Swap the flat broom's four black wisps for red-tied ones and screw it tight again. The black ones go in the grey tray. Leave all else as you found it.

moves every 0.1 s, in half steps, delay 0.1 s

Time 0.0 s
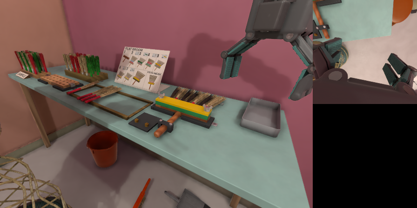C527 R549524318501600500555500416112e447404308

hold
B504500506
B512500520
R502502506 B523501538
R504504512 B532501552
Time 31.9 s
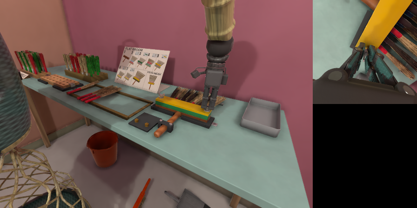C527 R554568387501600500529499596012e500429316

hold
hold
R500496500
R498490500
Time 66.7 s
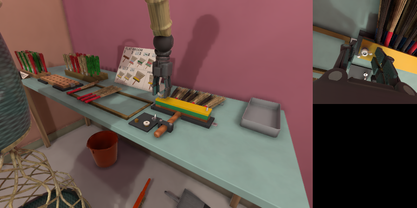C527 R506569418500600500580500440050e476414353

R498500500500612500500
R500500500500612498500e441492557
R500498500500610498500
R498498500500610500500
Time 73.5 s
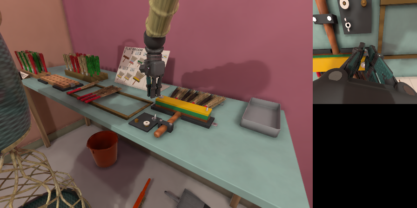C527 R495566404500600501445500584012e509442305

R457516445498596500500e474462492
R465530456498596500500e478466510
R478544470500594500500e482472534
R488554484500582500500e491484550
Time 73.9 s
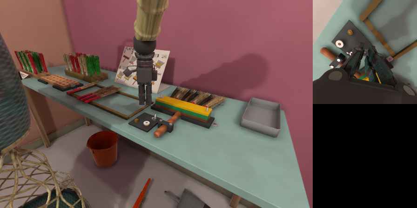C527 R487571393500600500514500599012e504434304

R496554494500564500500e497496554
R498544498500542500500e501502546
R500526500500520500500e502504528
R500510502500506500500e502502512
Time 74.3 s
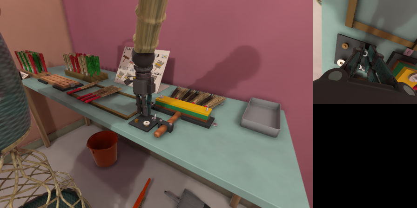C527 R487581392500600500552500585012e503432314

Re500502504
R498500500
hold
hold
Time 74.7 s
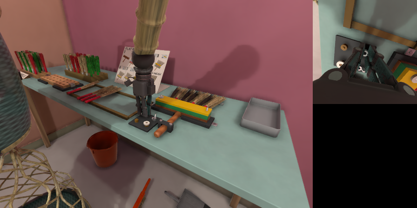C527 R487582392500600500553500585012e503433316

R500500500
R500504500
R500506500
R500506500
R500506500
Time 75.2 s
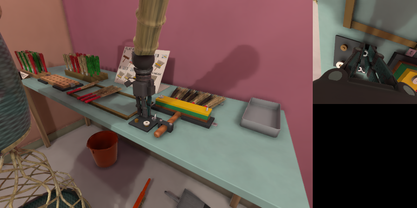C527 R487583392500600500553500585012e503433317

R500500500
hold
hold
hold
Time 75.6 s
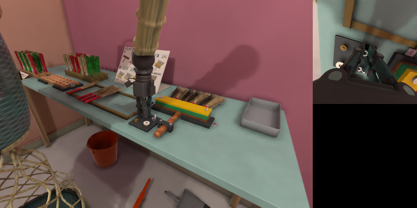C527 R487583392500600500553500585012e503433317

hold
hold
R498500500500500500522
hold
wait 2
